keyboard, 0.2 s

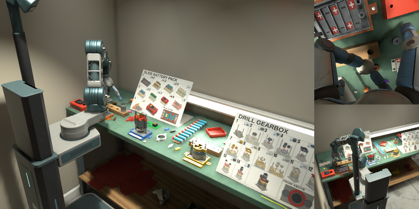R -351 710 1670, 0 100 0, 16 0 99, 28, tips 0 -23 128, 102 0 153, 0 24 128, -102 0 153. Base. Camera 791, 1 41 91, 100 -1 0

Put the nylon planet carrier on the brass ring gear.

> d24 r11 s23 q1 x15
